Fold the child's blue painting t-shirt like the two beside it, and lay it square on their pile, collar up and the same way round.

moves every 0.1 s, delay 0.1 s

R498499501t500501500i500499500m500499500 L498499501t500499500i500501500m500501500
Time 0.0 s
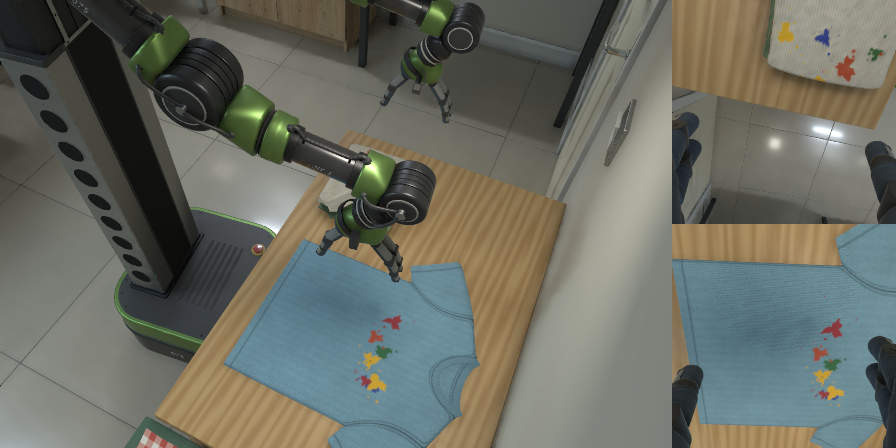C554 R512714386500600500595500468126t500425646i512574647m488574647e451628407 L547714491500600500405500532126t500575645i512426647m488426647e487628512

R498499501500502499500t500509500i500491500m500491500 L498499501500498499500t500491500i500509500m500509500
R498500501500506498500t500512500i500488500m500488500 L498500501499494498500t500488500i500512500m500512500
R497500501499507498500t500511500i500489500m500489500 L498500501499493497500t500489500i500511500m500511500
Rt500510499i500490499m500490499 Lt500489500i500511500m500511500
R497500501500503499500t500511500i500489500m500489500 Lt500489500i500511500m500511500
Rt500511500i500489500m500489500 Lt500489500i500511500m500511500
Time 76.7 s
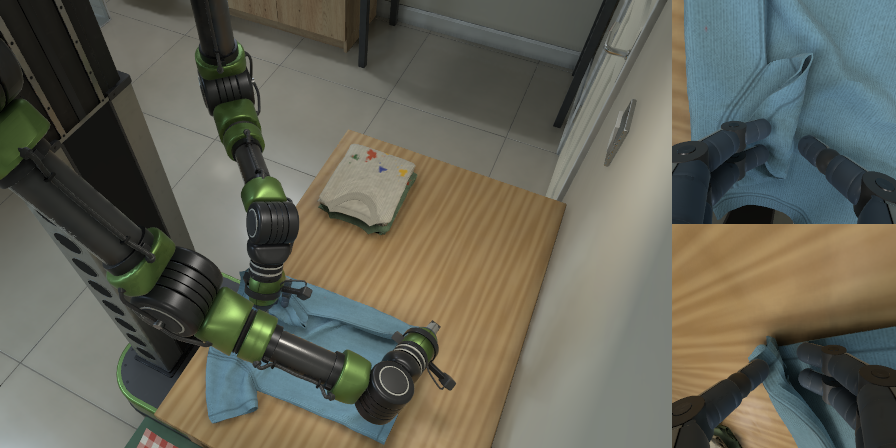C554 R541746357519588544439545435024t500479646i512519647m488519647e444670346 L470745377504600509468509406023t500521646i512480647m488480647e445682470

R495499493494500502500 L496499493497500501500t500501500
R494499491495500502500 L495498491
R494499489495500502500 L494498489498500502500
R493499488495500502500 L493497488498500502500
R493499488495500502500 L493497488497500501500
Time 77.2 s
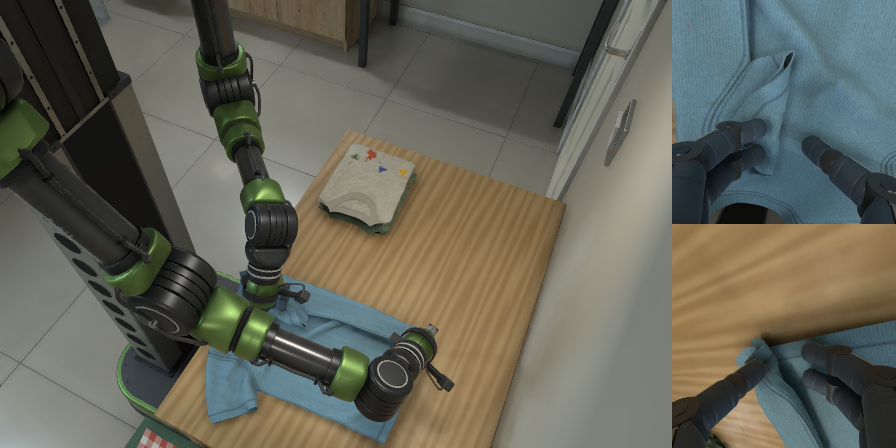C554 R539746354516591537438539432028t500477645i512522647m488522647e442671346 L469745374503600505467506406028t500523646i512478647m488478647e445682469

R493500488495500502500 L493497488497500501500
R493500488495500502500 L493497488
R493500488495500502500 L493497488498500501500
R493499488495500502500 L493497488498500501500
R493498488495500502500t500496500i500504500m500504500 L493497489498500501500
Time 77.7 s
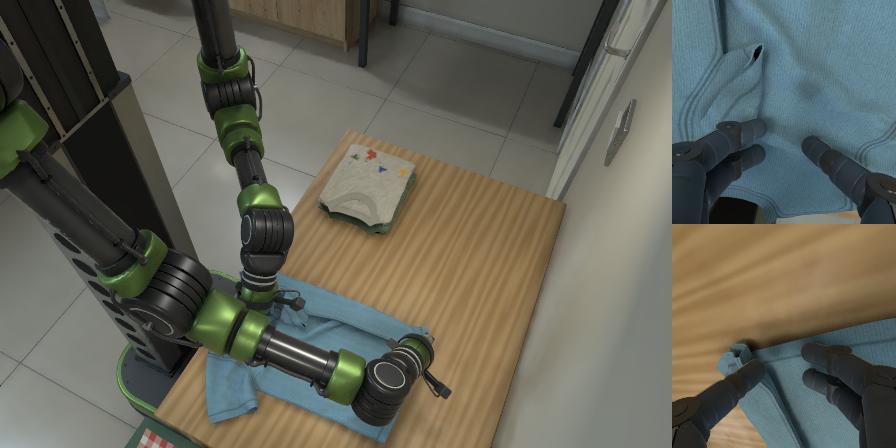C554 R537747350514594532437533430028t500477645i512522647m488522647e440672346 L467744369501600503467503406028t500523646i512478647m488478647e446682467

R493494487495500502500 L495495491501499500500
R493488487495499502500 L497491495504498498500
R492483485495499502500 L499487499504497498500
R490479483495499502500 L500483502502497499500
R486477481494499503500 L502481503499496500500
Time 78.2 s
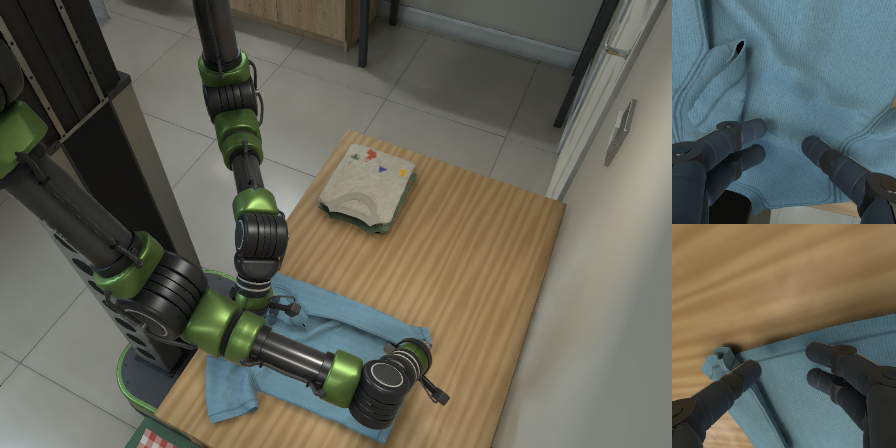C554 R534744344511596525436526427035t500473645i512526647m488525647e438673346 L465742366502600504469505405028t500523646i512478647m488478647e448682464

R484475479493498503500 L502479504498496501500
R481475477492498503500 L503479504497495501500
R478476475492498503500 L504478505497495501500
R475477474493498503500 L505479505497495501500
R473479473494498503500 L506480505498495501500
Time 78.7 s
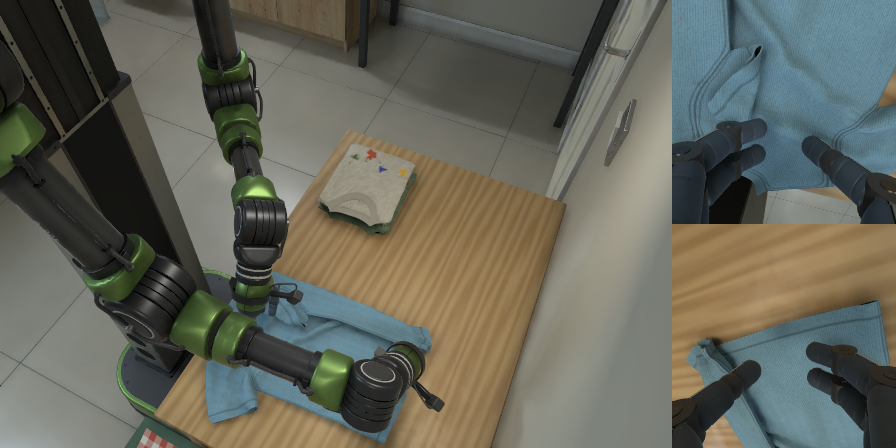C554 R529736336508598517437518425036t500473645i512526647m488526647e433675346 L466735367501600502474503404028t500523646i512478647m488478647e447682466

R468481472494498502500 L509481505499494500500
R465482472494498502500 L514482505499494500500
R460483472495498502500 L519483504500494500500
R457484474495498503500 L522484503500494500500
R455486475495498503500 L526485502500494500500
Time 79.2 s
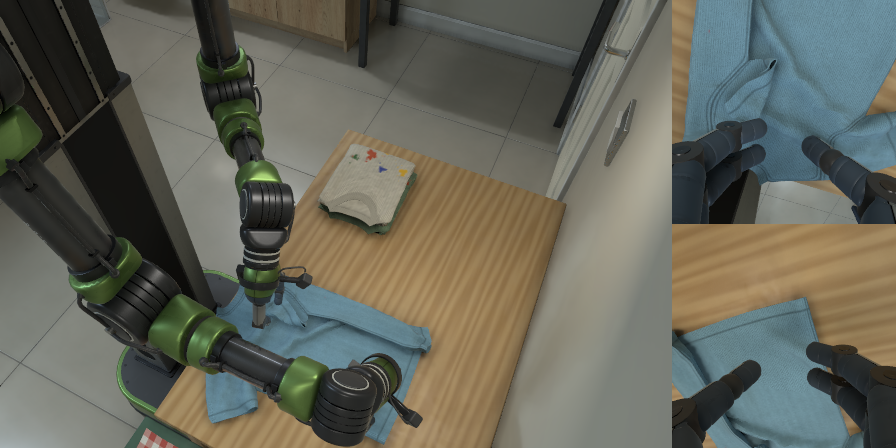C554 R516728324504600509439509422036t500473645i512526647m488526647e426678346 L470727368500600500482500402028t500523646i512478647m488478647e446682467

R455488476495498502500 L528486502500494500500
R455490478496498502500 L529488502500494499500
R457492480496498502500 L528490501500495499500
R460494482 L526492501500495499500
R464495485497499502500 L523493501500496500500
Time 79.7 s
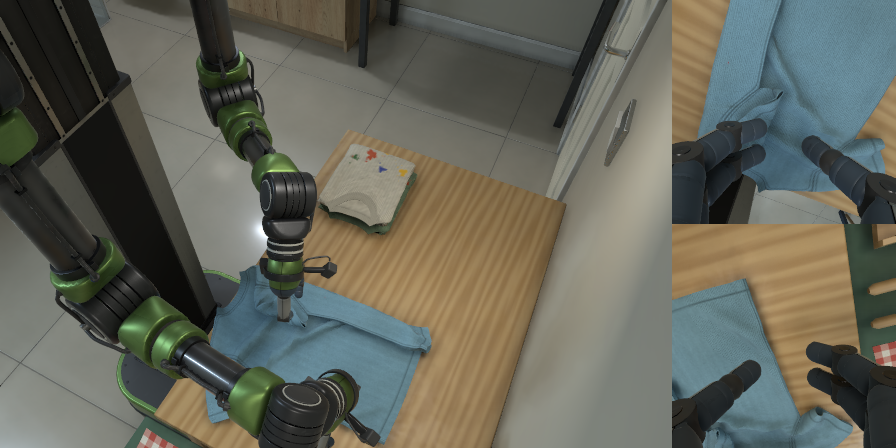C554 R499723314502600503441503420036t500473645i512526647m488526647e417680348 L481722369500600500490500401028t500523646i512478647m488478647e447682463

R475497489 L516495501
hold
hold
hold
R499499501
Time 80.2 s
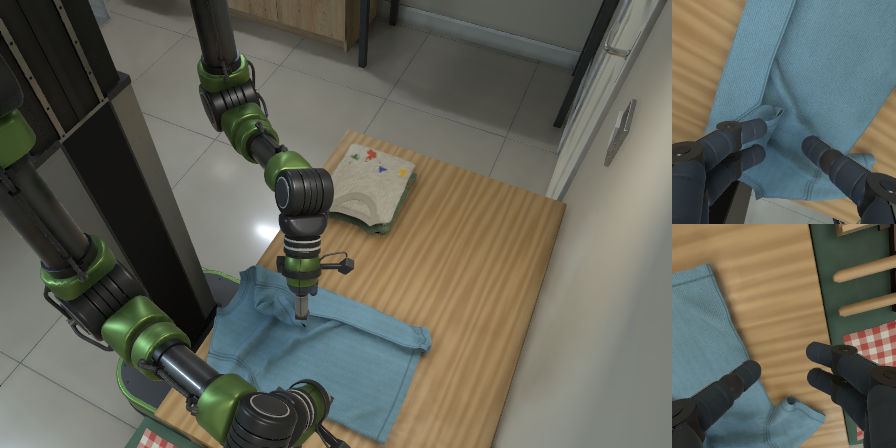C554 R489722310500600500441500419036t500473645i512526647m488526647e413681350 L487720369500600500493500400028t500523646i512478647m488478647e448682461

hold
hold
hold
R500499501 L499499502
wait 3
R493499504t500504500i500496500m500496500 L505500499
R486500506t500504499i500497499m500497499 L511500496500499500500
R479500509t500513496i500490497m500490497 L517500492
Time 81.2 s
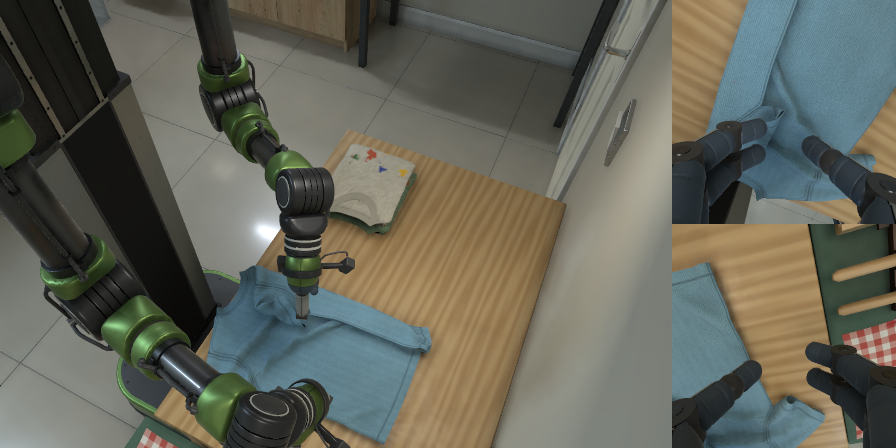C554 R489722310500600500441500419032t500475645i512524647m488524647e413681350 L488720369500600500493500400028t500523646i512478647m488478647e448682461

R475501510500499500500t500503499i500497499m500497499 L520500490500498500500
R472502512t500509497i500493498m500493498 L523501487
R470503513t500495503i500503502m500503502 L524501486500498500500
R469504514500499500500t500496502i500503502 L526502483500498499500
R469504514 L526503482500497499500
